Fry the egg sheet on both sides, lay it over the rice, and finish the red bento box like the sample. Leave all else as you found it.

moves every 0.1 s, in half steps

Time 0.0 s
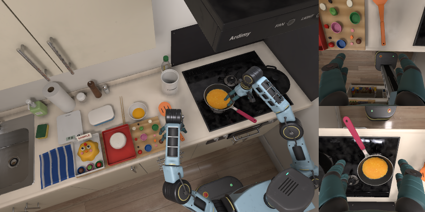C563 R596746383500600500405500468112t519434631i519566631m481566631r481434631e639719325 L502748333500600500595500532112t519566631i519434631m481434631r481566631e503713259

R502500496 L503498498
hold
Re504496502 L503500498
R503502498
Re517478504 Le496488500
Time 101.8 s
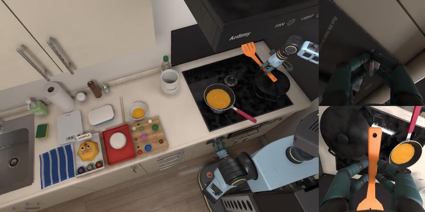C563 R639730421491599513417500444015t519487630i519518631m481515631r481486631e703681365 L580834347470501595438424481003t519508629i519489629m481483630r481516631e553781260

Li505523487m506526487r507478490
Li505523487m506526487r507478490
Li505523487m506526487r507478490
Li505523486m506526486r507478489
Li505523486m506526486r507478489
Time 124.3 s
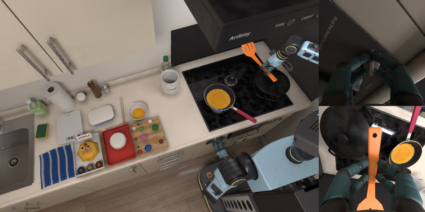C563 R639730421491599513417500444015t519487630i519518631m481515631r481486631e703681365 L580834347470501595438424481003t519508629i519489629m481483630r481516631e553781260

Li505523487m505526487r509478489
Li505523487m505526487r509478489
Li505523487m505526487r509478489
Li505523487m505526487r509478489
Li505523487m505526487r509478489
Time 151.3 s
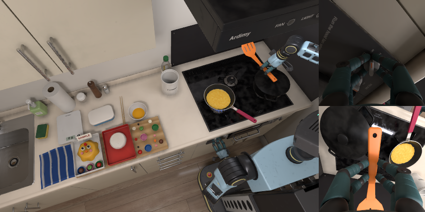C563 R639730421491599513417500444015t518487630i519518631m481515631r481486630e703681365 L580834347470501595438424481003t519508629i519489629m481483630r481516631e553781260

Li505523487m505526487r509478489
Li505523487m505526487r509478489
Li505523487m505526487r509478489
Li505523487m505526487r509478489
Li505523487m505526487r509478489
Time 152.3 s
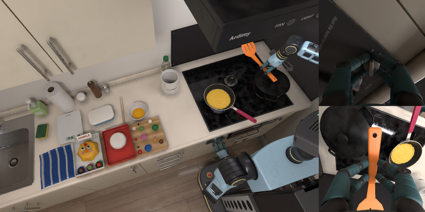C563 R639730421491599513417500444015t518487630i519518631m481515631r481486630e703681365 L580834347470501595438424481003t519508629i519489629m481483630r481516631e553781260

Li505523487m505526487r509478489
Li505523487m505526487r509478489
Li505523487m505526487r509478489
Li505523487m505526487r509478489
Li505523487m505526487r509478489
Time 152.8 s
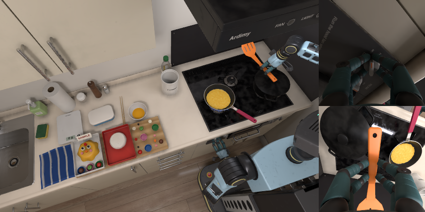C563 R639730421491599513417500444015t518487630i519518631m481515631r481486630e703681365 L580834347470501595438424481003t519508629i519489629m481483630r481516631e553781260

Li505523487m505526487r509478489
Li505523487m505526487r509478489
Li505523487m505526487r509478489
Li505523487m505526487r509478489
Li505523487m505526487r509478489
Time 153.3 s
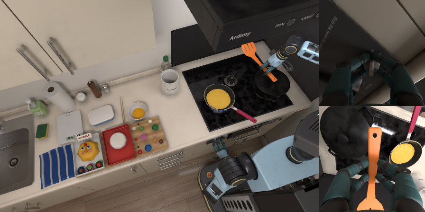C563 R639730421491599513417500444015t518487630i519518631m481515631r481486630e703681365 L580834347470501595438424481003t519508629i519489629m481483630r481516631e553781260

Li505523487m505526487r509478489
Li505523487m505526487r509478489
Li505523487m505526487r509478489
Li505523487m505526487r509478489
Li505523487m505526487r509478489
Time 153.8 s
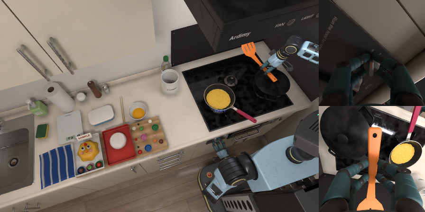C563 R639730421491599513417500444015t518487630i519518631m481515631r481486630e703681365 L580834347470501595438424481003t519508629i519489629m481483630r481516631e553781260

Li505523487m505526487r509478489
Li505523487m505526487r509478489
Rt501527486i500459474r500541470 Li505523487m505526487r509478489
Li505523487m505526487r509478489
Li505523487m505526487r509478489
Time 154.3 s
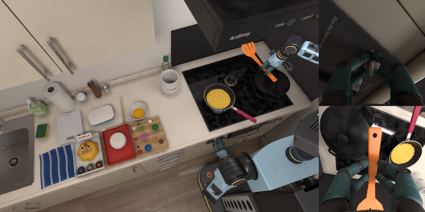C563 R639730421491599513417500444015t519487630i519518631m481515631r481486631e703681365 L580834347470501595438424481003t519508629i519489629m481483630r481516631e553781260

Li505523487m505526487r509478489
Li505523487m505526487r509478489
Li505523487m505526487r509478489
Li505523487m505526487r509478489
Li505523487m505526487r509478489
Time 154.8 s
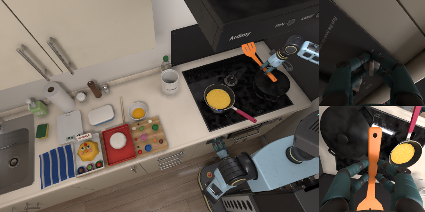C563 R639730421491599513417500444015t519487630i519518631m481515631r481486631e703681365 L580834347470501595438424481003t519508629i519489629m481483630r481516631e553781260

Li505523487m505526487r509478489
Li505523487m505526487r509478489
Li505523487m505526487r509478489
Li505523487m505526487r509478489
Li505523487m505526487r509478489
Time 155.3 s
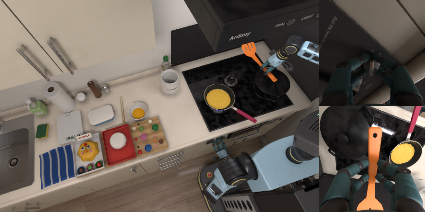C563 R639730421491599513417500444015t519487630i519518631m481515631r481486631e703681365 L580834347470501595438424481003t519508629i519489629m481483630r481516631e553781260

Li505523487m505526487r509478489
Li505523487m505526487r509478489
Li505523487m505526487r509478489
Li505523487m505526487r509478489
Li505523487m505526487r509478489
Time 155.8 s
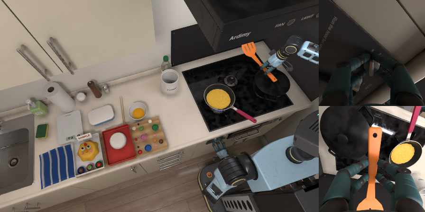C563 R639730421491599513417500444015t519487630i519518631m481515631r481486631e703681365 L580834347470501595438424481003t519508629i519489629m481483630r481516631e553781260

Li505523487m505526487r509478489
Li505523487m505526487r509478489
Li505523487m505526487r509478489
Li505523487m505526487r509478489
Li505523487m505526487r509478489
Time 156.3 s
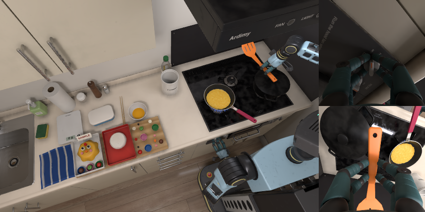C563 R639730421491599513417500444015t519487630i519518631m481515631r481486631e703681365 L580834347470501595438424481003t519508629i519489629m481483630r481516631e553781260

Li505523487m505526487r509478489
Li505523487m505526487r509478489
Li505523487m505526487r509478489
Li505523487m505526487r509478489
Li505523487m505526487r509478489
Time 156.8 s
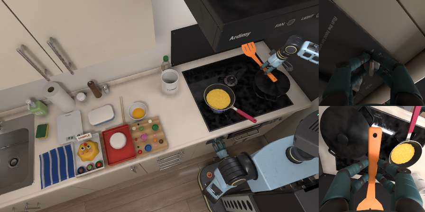C563 R639730421491599513417500444015t519487630i519518631m481515631r481486631e703681365 L580834347470501595438424481003t519508629i519489629m481483630r481516631e553781260

Li505523487m505526487r509478489
Li505523487m505526487r509478489
Li505523487m505526487r509478489
Li505523487m505526487r509478489
Li505523487m505526487r509478489
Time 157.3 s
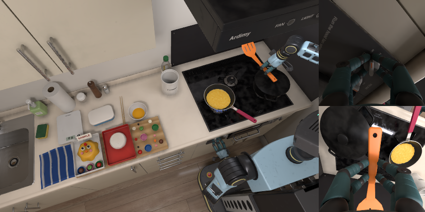C563 R639730421491599513417500444015t519487630i519518631m481515631r481486631e703681365 L580834347470501595438424481003t519508629i519489629m481483630r481516631e553781260

Li505523487m505526487r509478489
Li505523487m505526487r509478489
Li505523487m505526487r509478489
Rt499527485m500456465 Li505523487m505526487r509478489
Li505523487m505526487r509478489
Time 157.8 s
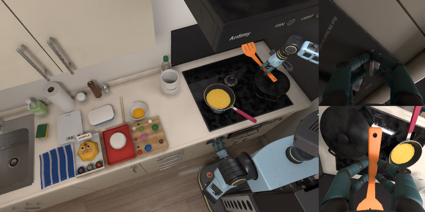C563 R639730421491599513417500444015t519487630i519518631m481515631r481486631e703681365 L580834347470501595438424481003t519508629i519489629m481483630r481516631e553781260

Li505523487m505526487r509478489
Li505523487m505526487r509478489
Li505523487m505526487r509478489
Li505523487m505526487r509478489
Li505523487m505526487r509478489
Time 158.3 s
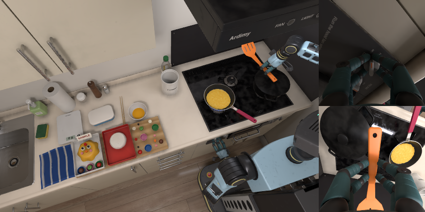C563 R639730421491599513417500444015t519487630i519518631m481515631r481486630e703681365 L580834347470501595438424481003t519508629i519489629m481483630r481516631e553781260

Li505523487m505526487r509478489
Li505523487m505526487r509478489
Li505523487m505526487r509478489
Li505523487m505526487r509478489
Li505523487m505526487r509478489
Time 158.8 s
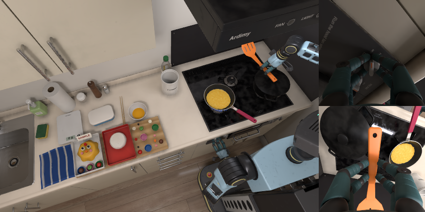C563 R639730421491599513417500444015t519487630i519518631m481515631r481486630e703681365 L580834347470501595438424481003t519508629i519489629m481483630r481516631e553781260

Li505523487m505526487r509478489
Li505523487m505526487r509478489
Li505523487m505526487r509478489
Li505523487m505526487r509478489
Li505523487m505526487r509478489
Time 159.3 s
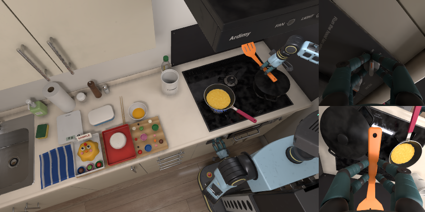C563 R639730421491599513417500444015t519487630i519518631m481515631r481486630e703681365 L580834347470501595438424481003t519508629i519489629m481483630r481516631e553781260

Li505523487m505526487r509478489
Li505523487m505526487r509478489
Li505523487m505526487r509478489
Li505523487m505526487r509478489
Li505523487m505526487r509478489
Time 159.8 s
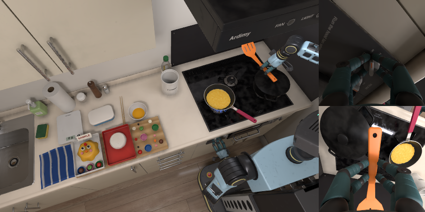C563 R639730421491599513417500444015t519487630i519518631m481515631r481486630e703681365 L580834347470501595438424481003t519508629i519489629m481483630r481516631e553781260

Li505523487m505526487r509478489
Li505523487m505526487r509478489
Li505523487m505526487r509478489
Li505523487m505526487r509478489
Li505523487m505526487r509478489
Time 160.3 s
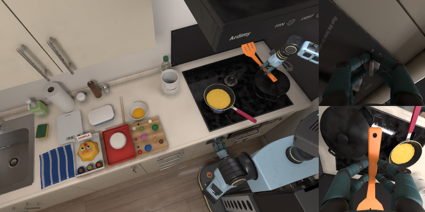C563 R639730421491599513417500444015t519487630i519518631m481515631r481486630e703681365 L580834347470501595438424481003t519508629i519489629m481483630r481516631e553781260

Li505523487m505526487r509478489
Li505523487m505526487r509478489
Li505523487m505526487r509478489
Li505523487m505526487r509478489
Li505523487m505526487r509478489
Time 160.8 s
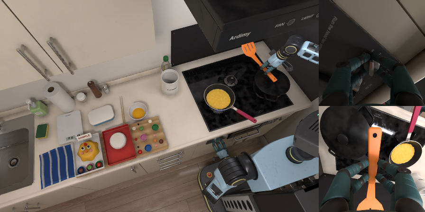C563 R639730421491599513417500444015t519487630i519518631m481515631r481486630e703681365 L580834347470501595438424481003t519508629i519489629m481483630r481516631e553781260

Li505523487m505526487r509478489
Li505523487m505526487r509478489
Li505523487m505526487r509478489
Li505523487m505526487r509478489
Li505523487m505526487r509478489
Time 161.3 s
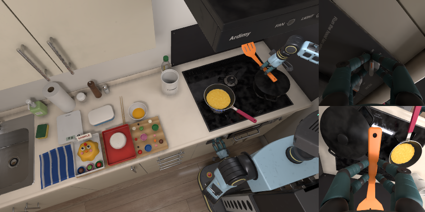C563 R639730421491599513417500444015t519487630i519518631m481515631r481486630e703681365 L580834347470501595438424481003t519508629i519489629m481483630r481516631e553781260

Li505523487m505526487r509478489
Li505523487m505526487r509478489
Li505523487m505526487r509478489
Li505523487m505526487r509478489
Li505523487m505526487r509478489
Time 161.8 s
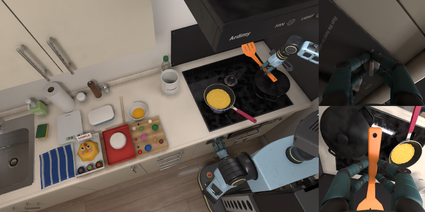C563 R639730421491599513417500444015t519487630i519518631m481515631r481486630e703681365 L580834347470501595438424481003t519508629i519489629m481483630r481516631e553781260

Li505523487m505526487r509478489
L502494499501500502500i505523487m505526487r509478489
L502494499500500507500i505523487m505526487r509478489
L502494499496502517500i505523487m505526487r509478489
L502494499493502528500i505523487m505526487r509478489
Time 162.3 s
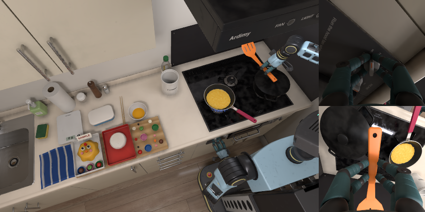C563 R639730421491599513417500444015t519487630i519518631m481515631r481486630e703681365 L580834347469501595441421482003t519508629i519489629m481483630r481516631e553781260

L502494499488502542500i505523487m505526487r509478489
R501498497 L502494499484500554500i505523487m505526487r509478489
L502494499481500568500i505523487m505526487r509478489
L502494499477502577500i505523487m505526487r509478489
L502496499475502586500i505523487m505526487r509478489
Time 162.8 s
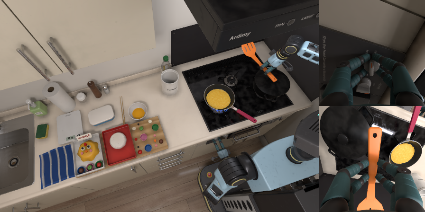C563 R639730421491599513417500444015t519487630i519518631m481515631r481486630e703681365 L580834347469501595478403493003t519508629i519489629m481483630r481516631e554781259

L502496499473502594500i505523487m505526487r509478489
L502496499470502600500i505523487m505526487r509478489
L502496499468502604500i505522487m505526487r509477489
L502498499468500604500i505522487m505526487r509478489
L502498499468500604500i505522487m505526487r509478489
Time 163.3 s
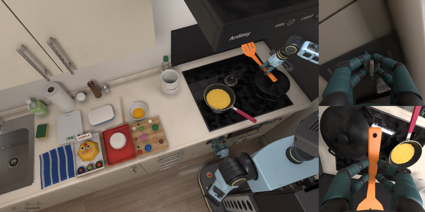C563 R639730421491599513417500444015t519487630i519518631m481515631r481486630e703681365 L580833347470500595548413515002t519508629i519490629m481483630r481516631e556781257

L502498499468500601500i505522488m505526487r509477489
L502500499470502596500i505522488m505526487r509477489
L501500497470502589500i505521488m505526487r509477489
L501500497474502579500t498493497i505521488m505526487r509477489
L501500497477500570500i505521488m505525487r509477489
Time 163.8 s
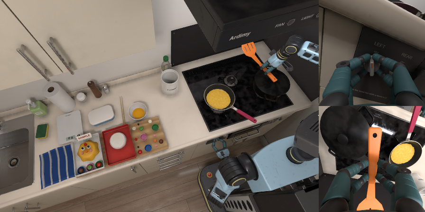C563 R639730421491599513417500444015t519487630i519518631m481515631r481486630e703681365 L580833347470500595591469529002t519508629i519491629m481484630r481517631e558780255

L499500498482500558500i505521488m505525487r509477489e514498489
L499500498484500547500i505520489m505525487r509476489
L499500498489500532500i505520489m505525487r509476489
L499500498493500519500i505520489m505525487r509476489
Li505520489m505525487r509476489
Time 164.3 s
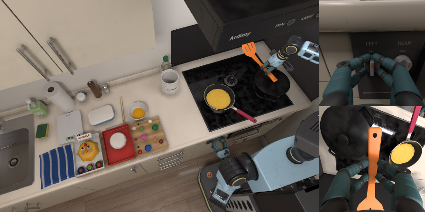C563 R640730421491599513417500444015t519487630i519518631m481515631r481486630e703681365 L580833347470499595595503530001t519508629i519491628m481484630r481518631e560780254

L499500498498500504500i505520489m505524488r509476489
Li505520489m505524488r509476489
Li505519489m505524488r509475489
Li505519489m505524487r509475488
Li505519489m505524487r509475488
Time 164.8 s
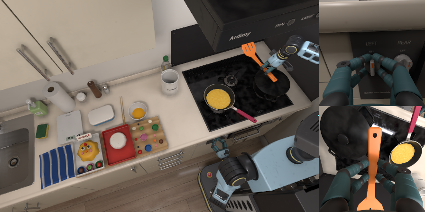C563 R640730421491599513417500444015t519487630i519518631m481515631r481486630e703681365 L580833347470499595595504530001t519508629i519491628m481485630r481518631e560780254

Lt499494497i503516492m503520491r505479491
L499500498500500496500t499498499i502506497m502508497r503492497
L501500497501500490500t500501500i500499500m500499500r500501500
L501500494t500503500i500497500m500497500r500503500
L502500492t500505500i500495500m500496500r500504500
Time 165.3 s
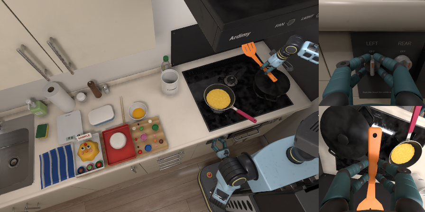C563 R640730421491599513417500444015t519487630i519518631m481515631r481486630e703681365 L580833347470500595595500530004t520510629i519490629m481482630r481520631e560780253

Lt500504500m500497500
Li500497500
Lm500502500r500498500
Lt499504501i500496501m500501500r500498500
Lt499505502i500495502
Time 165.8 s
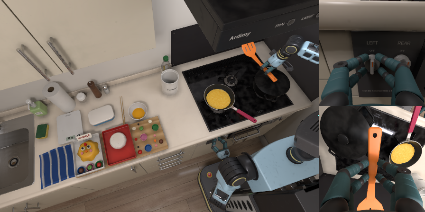C563 R640730421491599513417500444015t519487630i519518631m481515631r481486630e703681365 L580833346470500595595500530014t519515629i519485629m481481630r481521631e560780253

Lt499505502i500495502m500499501
hold
Lt500502500i500498501
Lt500501500i500498501m500499500
hold
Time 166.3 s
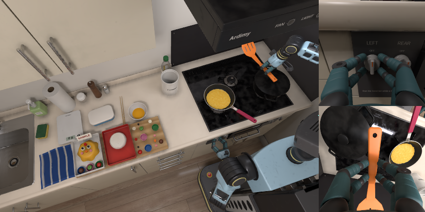C563 R640730421491599513417500444015t519487630i519518631m481515631r481486630e703681365 L580833346470500595595500530024t519520631i519480631m481480631r481521631e560780253

Li500499500
hold
hold
hold
hold
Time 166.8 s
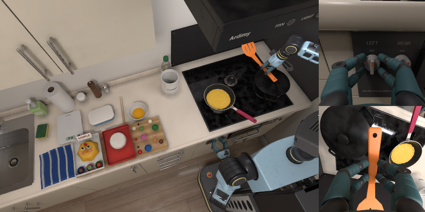C563 R640730421491599513417500444015t519487630i519518631m481515631r481486630e703681365 L580833346470500595595500530025t519520631i519480631m481479631r481521631e560780253

hold
hold
hold
hold
hold
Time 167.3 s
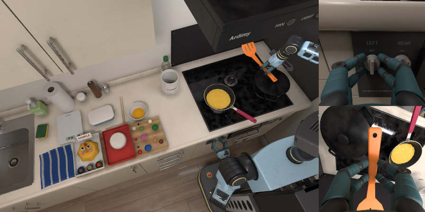C563 R640730421491599513417500444015t519487630i519518631m481515631r481486630e703681365 L580833346470500595595500530025t519520631i519480631m481479631r481521631e560780253

hold
hold
L508500474t500506500i500494500m500494500r500506500
L511498446t500507500i500493500m500493500
L506488410504504502500
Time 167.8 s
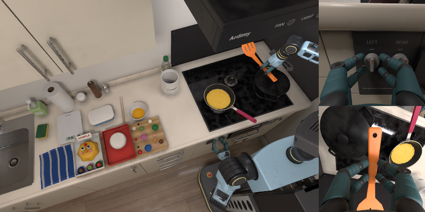C563 R640730421491599513417500444015t519487630i519518631m481515631r481486630e703681365 L581833343470500595595500530033t519525631i519476631m481475631r481525631e560779251

L492474388506512506500r500503500
L473448387512524509500
L461420402519536507500
L465392428524546501500
L479372454528550492500
